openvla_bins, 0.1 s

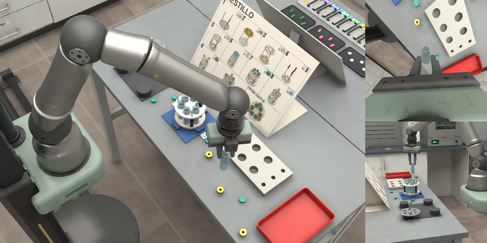R 119 87 1164, 0 59 81, 99 -9 6, 25. Base. Camera 2004, 0 -59 -81

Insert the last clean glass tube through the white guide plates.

123 109 132 128 128 128 43 128 128 128
